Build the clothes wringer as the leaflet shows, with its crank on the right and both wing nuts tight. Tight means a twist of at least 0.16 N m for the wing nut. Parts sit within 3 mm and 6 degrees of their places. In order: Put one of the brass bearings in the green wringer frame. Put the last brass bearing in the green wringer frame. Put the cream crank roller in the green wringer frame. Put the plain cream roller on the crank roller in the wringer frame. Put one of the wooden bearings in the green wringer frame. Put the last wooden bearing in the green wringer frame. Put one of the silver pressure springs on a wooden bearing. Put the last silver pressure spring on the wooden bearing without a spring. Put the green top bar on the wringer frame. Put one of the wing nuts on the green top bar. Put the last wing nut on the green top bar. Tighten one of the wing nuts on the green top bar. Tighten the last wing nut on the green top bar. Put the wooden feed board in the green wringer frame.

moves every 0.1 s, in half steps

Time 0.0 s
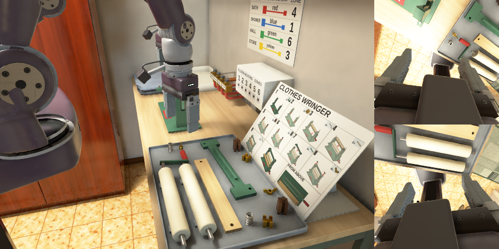C528 R493578396500600500556500417094e464463370 L480571492500600500556500417094e430479457

R498498498500500500460 L498498498500500500460
R506514504500490500460 L500512496500496500460
R518538515500472500460 L504532492500490500460
R531562527500452500480 L508560490500484500479
R543584537500438500500 L512582486500480500500
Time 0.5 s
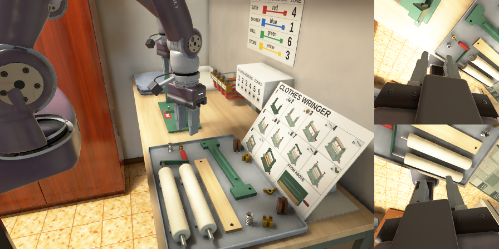C528 R497586400500600500571500430036e470469375 L481578491499600499561500421033e433483458

R549596541500430500500 L514594484500476498500
R549598541502428500500 L513596482502474498500
R547598541502426498500 L511596480502474498500
R547598541502426498500 L511596480500474498500
R543586537502434498500 L511596480500474498500
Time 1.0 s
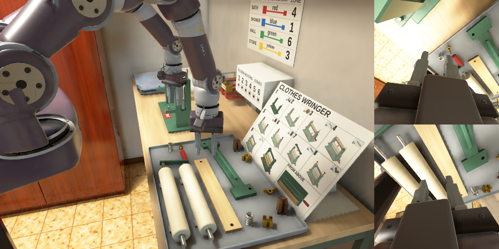C528 R512615412499600499600501495036e485495388 L485607486499600499579500439033e441499460

R535570531502448498500 L513596482502474498500
R523544519502466498500 L512584484502478498500
L506564486500482498500
L502538492500490498500
R498496498502500498500 L500514496
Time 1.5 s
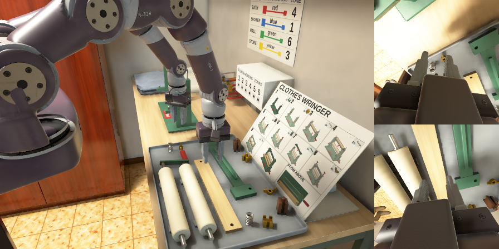C528 R516623416499600499599501515036e488507391 L487625483500600500588500452033e446515460

L500500498
hold
hold
hold
hold
R496496498 L496496498
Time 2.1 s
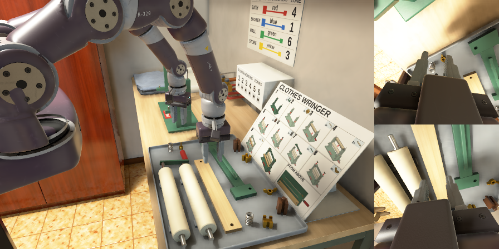C528 R516623416500600500599500515036e488507391 L487625482500600500588500452033e446515460

L496496498500498500500
L498496498
hold
hold
B501500499
B505498490
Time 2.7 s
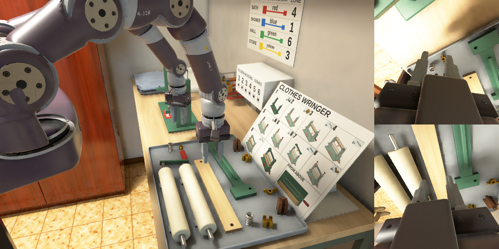C528 R516623416500600500599500515036e488506391 L487625482500600500588500453033e447515459

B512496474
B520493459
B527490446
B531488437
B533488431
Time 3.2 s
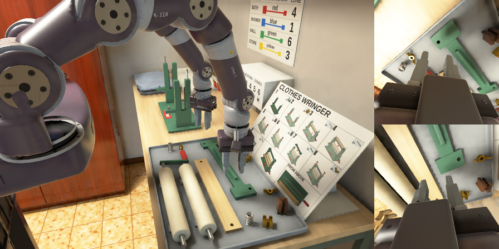C528 R530623401500600500600500502036e502507378 L511625471500600500581500441033e472515452

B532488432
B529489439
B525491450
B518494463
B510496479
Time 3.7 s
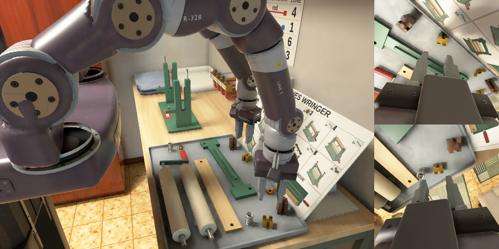C528 R551623371500600500598500479036e515506358 L548625443500600500565500424033e501514437

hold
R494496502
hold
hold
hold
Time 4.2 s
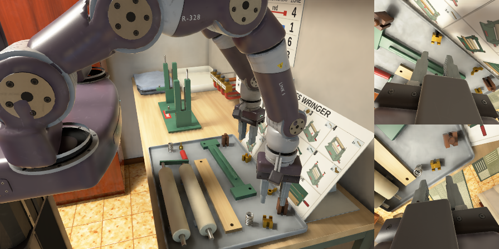C528 R551623369500600500597500477036e516506357 L549624442500600500564500423033e503515436

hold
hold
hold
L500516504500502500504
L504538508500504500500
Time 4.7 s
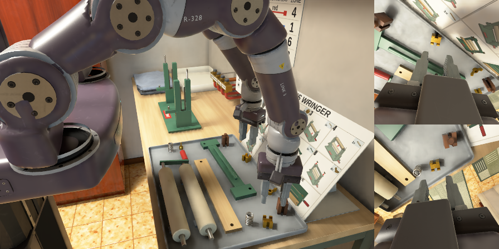C528 R551623369500600500597500477036e516506357 L550625442500600500564500423033e503516436

L506556510500504500500
L506562508500504498500
L502556504500504498500
L498544500
L498530500
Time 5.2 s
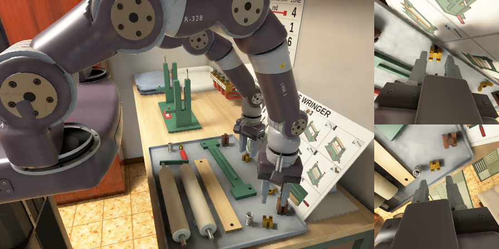C528 R551623369500600500597500477036e516506357 L551640444500600500561500421037e504532437

L498518500
L498508500
hold
L498498498
L498498498502500500496
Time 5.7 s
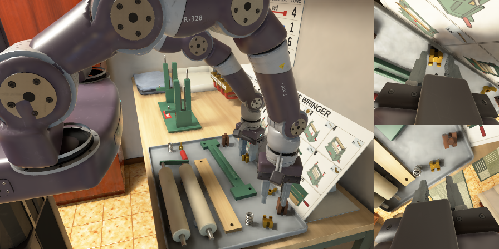C528 R551623369500600500597500477036e516506357 L551644444500600500561500421037e504535437

hold
hold
L498496500500500500496
hold
L498498500500500498496
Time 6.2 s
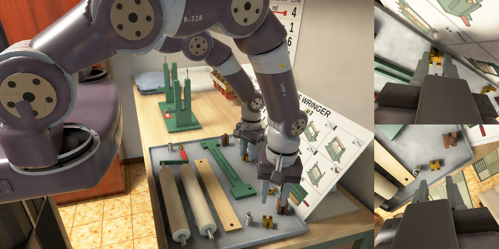C528 R551623369500600500597500477036e516506357 L551643444500600500561500421029e504535437

hold
L496498500500500500496
hold
hold
hold
L494496498
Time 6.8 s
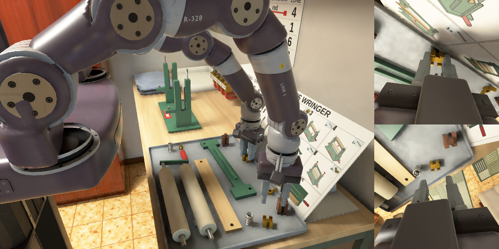C528 R551623369500600500597500477036e516506357 L551644444500600500561500421025e504535437

L490496498
L488494498
L490494498
L494496498
L496500500
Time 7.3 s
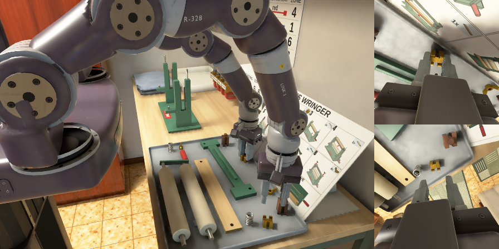C528 R551623369500600500597500477036e516506357 L549643444500600500561500421025e504532437

L498500500
L498500500500500500515
L496498498500500500511
hold
L498498500
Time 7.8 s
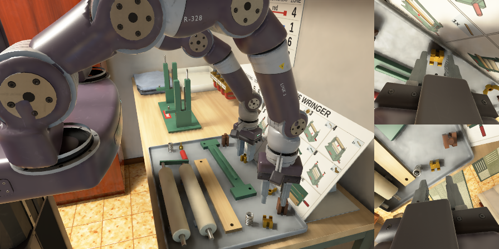C528 R551623369500600500597500477036e516506357 L549643444500600500561500421036e504533437

R498502500
R498516502500498500500 L496500498
R498534504500496500500 L492502494
R500552506500494500500 L492508494
R500562508500492498500 L494512496
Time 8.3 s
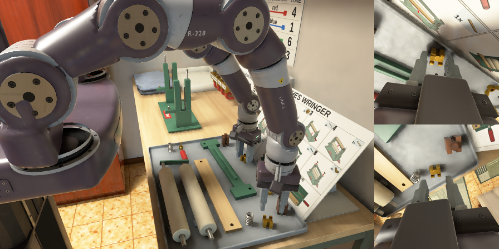C528 R551630370499600500598500480036e517513358 L548645443500600500561500421036e504533437

R498562506 L494514498
R498556502 L496510500
R498546500 L498504500
R498538498
R498526498
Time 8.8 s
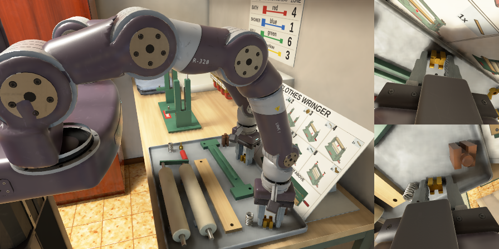C528 R551646371500600500598500482036e518527359 L548647443500600500561500421036e503536437

R498516498
R500506500
hold
R498500500
R498500500500500500496 L498498500500500500496
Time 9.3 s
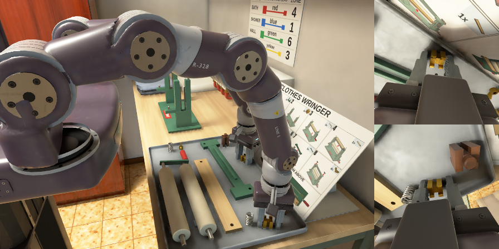C528 R551647371500600500598500482036e518529359 L548647443500600500561500421036e503536437

hold
R498500500500500500496 L498498500500500500496
hold
R498500500500498500496 L498498498500500500496
hold
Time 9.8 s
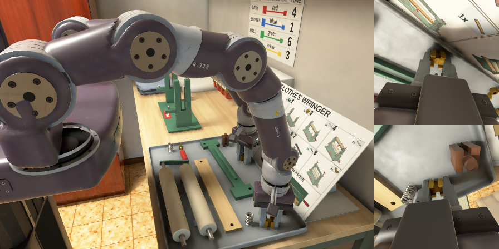C528 R551647371500600500599500483025e518529359 L548647443500600500561500421025e503536437

R498500498500500500496 L498498500500500500496
L498498500
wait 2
R498492498 L498490498
R498478498 L498476498
R498458500 L498456500
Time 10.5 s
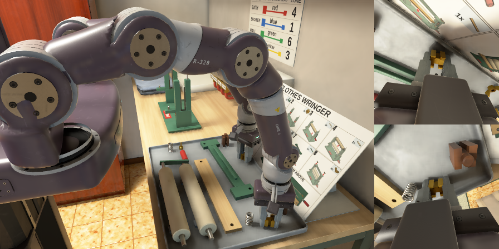C528 R551645371500600500598500483025e518527359 L548645443500600500561500421025e504533437

R498440500 L496440500
R498440500 L496438500
R498450500 L498450500
R498468500 L498468500
R498486498 L498484498
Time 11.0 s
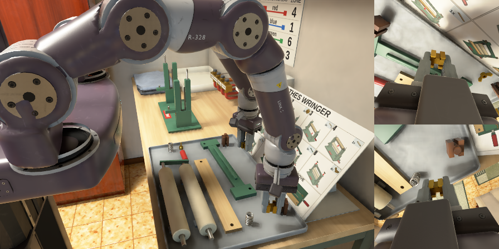C528 R551632371500600500598499483025e517515359 L548632443500600500561500421025e503521437

hold
R498498500
L498498500
R496484498500508500500 L494484500500502498500
R496458496500522500500 L486458496500508500500
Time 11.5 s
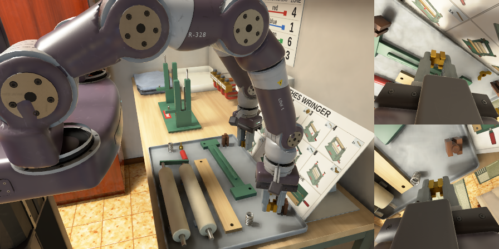C528 R551630371500600500598500478025e517514359 L547630443501600500560500420025e503519437

R494428496500538500500 L476428493500514500500
R492404494500550500500 L468404493500518500500
R490390492500558500500 L464390491500522502500
R490386492500562502500 L462386491500522502500
R492386492500562502500 L464384491500524502500
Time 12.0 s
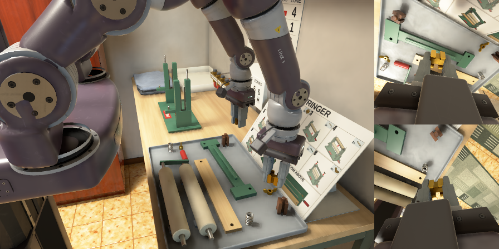C528 R549604369501600500575500434025e510493356 L539603441502600500545500411025e496494435

R494386494500562502500 L464386491498524502500
R492388494500562502500 L464388491498522502500
R492386494500562502500 L464386491500522502500
R492398494500554500500 L466398493500520504500
R494416494498544500500 L472418493500516502500
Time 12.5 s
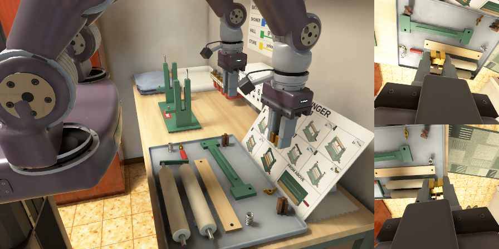C528 R548575368501600500531500405025e498473351 L530575439501600500526499403025e480471433

R496444496500530502500 L482444495500512502500
R498476498500514502500 L492474498
hold
hold
hold
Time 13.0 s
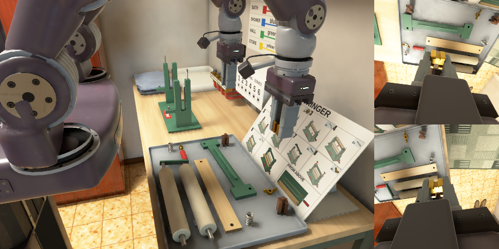C528 R548571367500600500521500402025e496470350 L529571439500600500522500403025e476467432

R496496500 B500502500
B499506500
B498513500
B497520500
B496528500
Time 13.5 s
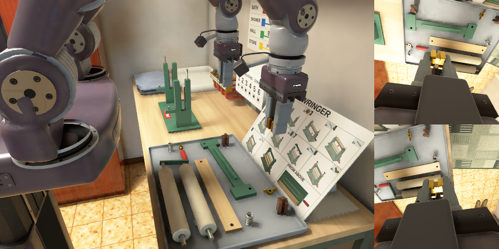C528 R545571373500600500521500402025e494470354 L527570444500600500522500403025e474467437

B495534500
B495540499
B494546499
B493552500
B492556500
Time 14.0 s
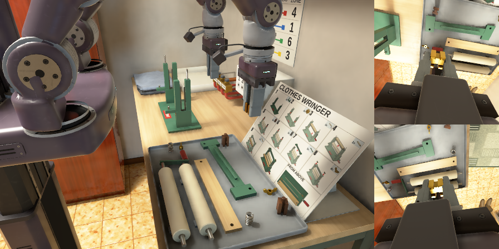C528 R537571396500600500521500402025e486470376 L519570467500600500522500403025e467467458

B492561500
B491564500
B490567500
B490569499
B491571499
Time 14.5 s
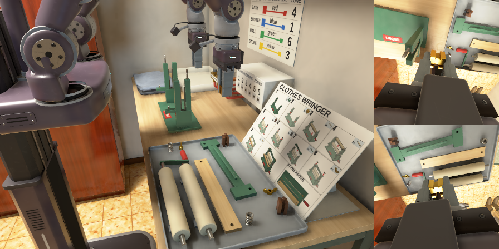C528 R526571427500600500521500402025e474470409 L507570498500600500522500402025e454467491

B490572500
B490572500
B490572500
B490570499
B490568499
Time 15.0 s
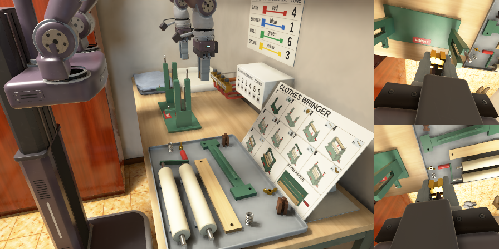C528 R511571467500600500521500402025e460470445 L493571538500600499522499402025e441467528

B491566500
B492562500
B492558500
B492554500
B493549500
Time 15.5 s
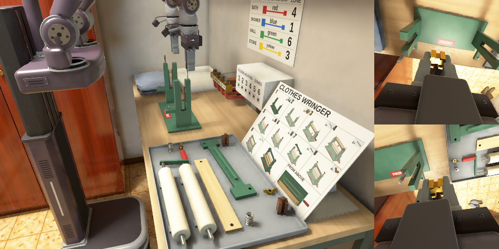C528 R500571497500600500521500402025e449470477 L482571569500600499522499402025e430467559

B494543499
B495538499
B496531500
B497524500
B498517500
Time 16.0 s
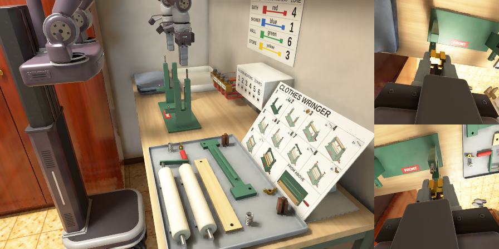C528 R494571514500600500521500402025e442470494 L476571585500600499522499402025e423467577

B498511500
hold
hold
hold
hold
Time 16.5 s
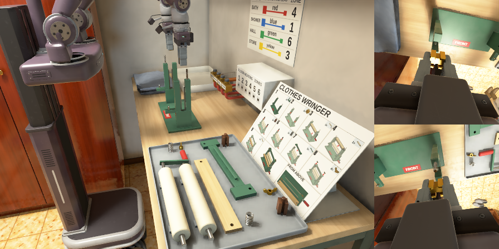C528 R493571514500600500521500402025e441470497 L475570586500600500522500402025e422467580

hold
hold
hold
hold
hold
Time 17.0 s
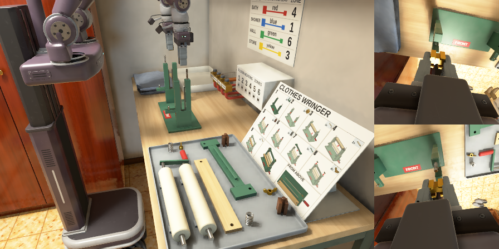C528 R493571515500600500521500402025e441470497 L475570586500600500522500402025e422467580

R494526496 L492526496
R490554496500498500500 L484554494
R488566494 L482566495500498500500
R488560494500498500500 L484560494
R492536496 L488536494
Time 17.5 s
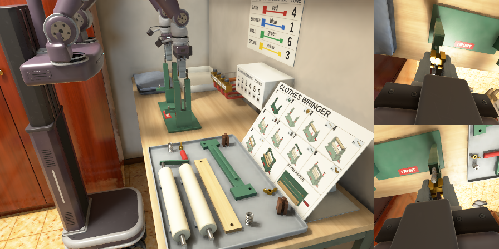C528 R491585514499600500522500402025e446476498 L472585585499600500523500403025e427472580

hold
hold
L496498500
R496498500
hold
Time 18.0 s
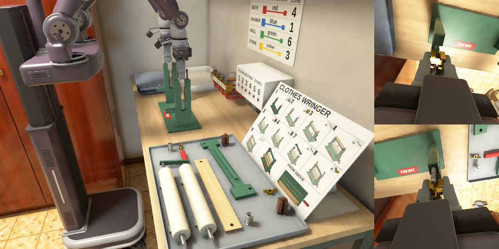C528 R491585514500600500522500402025e446476499 L471585585500600500523500403025e428473580

hold
L498498500
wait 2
R500498500 L498500500
L500500500
R500500500 L500500500502500500500
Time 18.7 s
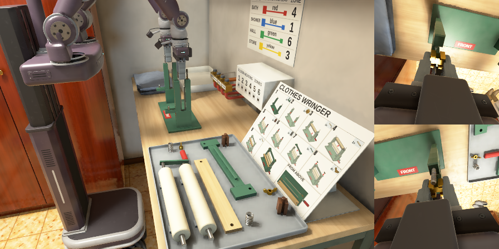C528 R491585514500600500522500402025e446477499 L472585585500600500523500403025e428474580

R500500500 L500502502
R500502500 L500508502
R500502500 L500512500
R500506500500498498500 L498514500
R500512500 L498514500500502498500
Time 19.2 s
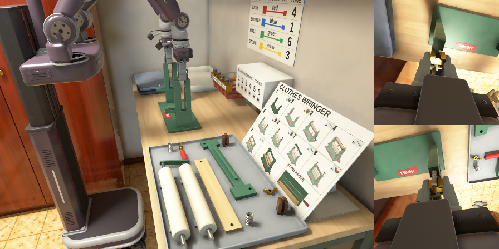C528 R492586514500600500522500402025e447478499 L472588585499600500523501403025e430475580

R498514500 L498518500
R498512500 L498524500
R498518500 L498524500
R498526500 L498520500500500498500
R498524500 L500510498502500488500
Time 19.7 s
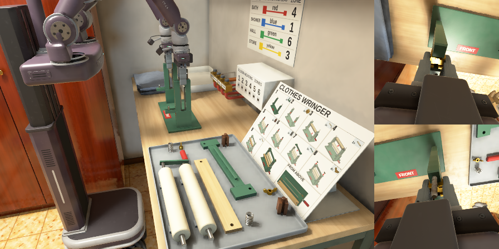C528 R492592514500600500523500403025e450481500 L472595585501600500522500402025e432479581

R498516500502500498500 L500504498503500478500
R498508500506500488500 L502500500505500470500
R500506500507500478500 L502500498503500466500
R500502500509500472500e494494498 L502498498503502464500e476498499
R500498500511500468500 L500498500505500464500
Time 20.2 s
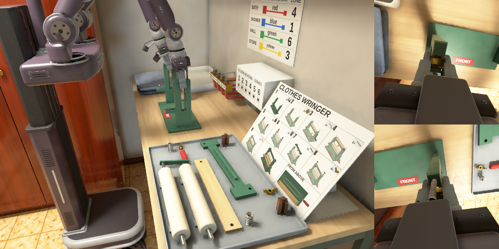C528 R492595514515599505523502403025e448480499 L473596585528596503521497402025e428477580

R500496500511500466500 L500498500507500464500
R500496500511498466500 L500498500509500466500
R498496500511498466500 L500500500511500466500
R498498500509498466500 L498504500511498466500
R498500500507500464500 L500506500511498466500
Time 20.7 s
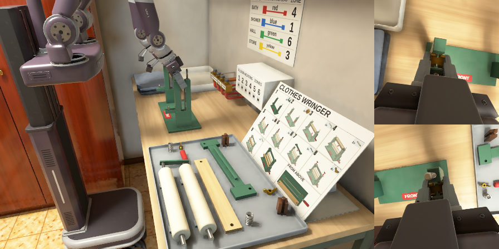C528 R493595514543589514524504403025e445479498 L474596586556582511521498402025e428481578

R498502500507502464500 L500508498511498466500
R496506500507502464500 L500510500511498464500
R498506500505502464500 L502514498509498464500
R498508500505502464500 L502520498507500466500
R498514502507502464500 L500526498507500468500
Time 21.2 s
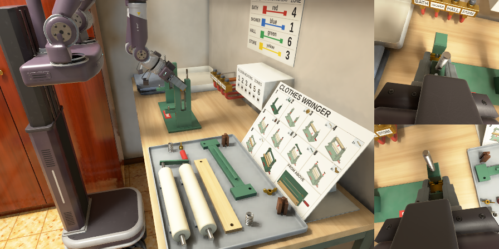C528 R494596514573566517523500403025e447489502 L475599586581556519522500402025e434498576

R500520502507500464500 L500538498505500476500
R500524502505500468500 L500548498504500484500
R498534502505500474500 L500556498
R496544502503500482500 L498556498500500498500
R496554502 L498552498
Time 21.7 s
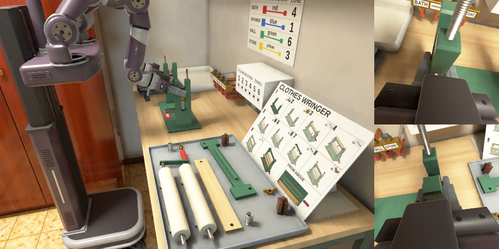C528 R494604514587544520523500403025e452510506 L475611586588544520522500403025e439519575

R496558502 L498546496
R496552502500500500500 L498536496
R496546502 L498528498500500500500
R496536500 L498522498
R496528500 L498514498
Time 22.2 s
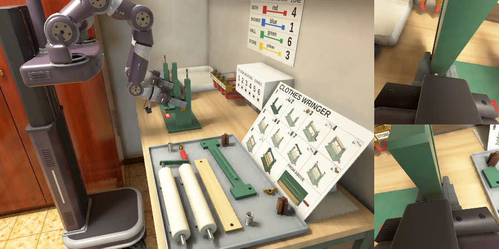C528 R494616514588543521523500403025e454524507 L475620586588543520522500403025e439528575

R494522500 L498510498
R496518502 L498508498
R498512502
hold
hold
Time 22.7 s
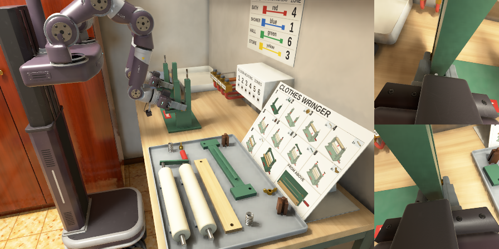C528 R494619514588543520523500403025e454527507 L475621586588543520522500403025e439529575

hold
R498502502498500502515 L498504498498500502515
hold
hold
hold
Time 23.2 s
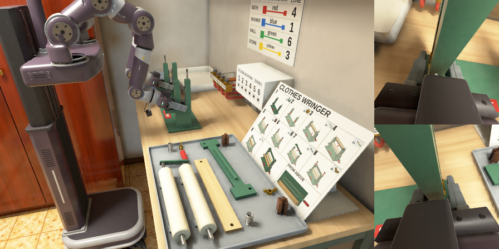C528 R494620515588544520523500403040e454527507 L475621586588544520522500403040e439529575

R492496496 L492496498
R484492494 L484492496
R476474495 L476474493500500502500
R468446495500500504500 L468446493500500504500
R468426493496500514500 L468426493498500512500
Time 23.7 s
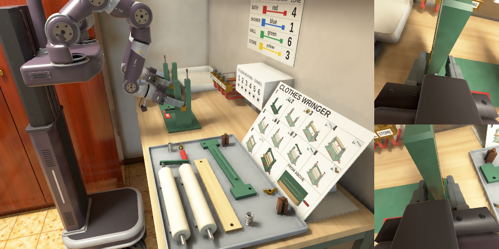C528 R488612513586547520523500403040e453521508 L469613585586547520522500402040e438523574

R472420493495500524500 L472420495495500522500
R478424497493500530500 L476422495493500530500
R484428496493500534500 L482426497493500534500
R488434498493500536500 L488432498491500536500
R494440498493498538500 L492438498489502538500
